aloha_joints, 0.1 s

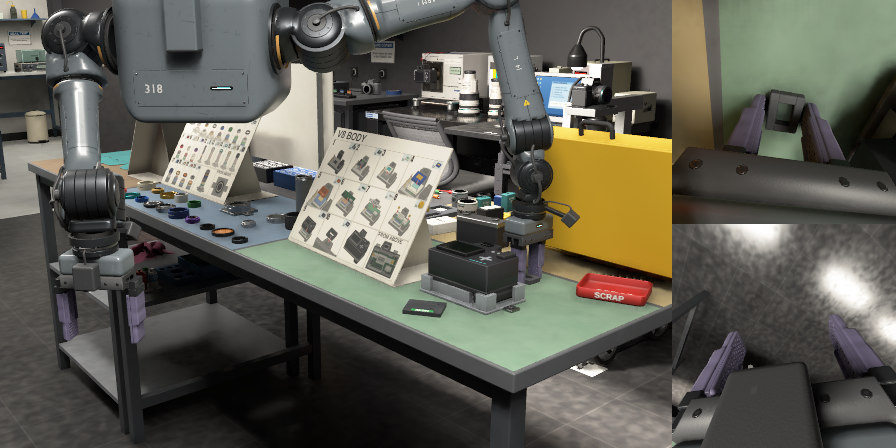R joints 25 -9 -30 83 15 -110 17, 511 -10 957, 0 0 -100, 0 -100 0, 94. L joints 31 114 -115 103 -8 7 -55, -4 649 894, 0 0 -100, 72 -70 0, 41. Torso joints 682. Base. Camera 1501 492 1393, -96 -15 -26, -15 99 -2
[0.543, 1.989, -2.006, 1.805, -0.140, 0.119, -0.961, 0.44, 0.436, -0.156, -0.523, 1.453, 0.264, -1.918, 0.288, 1.00, 0.682, 0.000, 0.000, 0.000]

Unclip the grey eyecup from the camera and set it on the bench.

[0.543, 1.989, -2.006, 1.805, -0.141, 0.120, -0.961, 0.51, 0.436, -0.156, -0.523, 1.453, 0.264, -1.918, 0.288, 1.00, 0.682, 0.000, 0.000, 0.000]
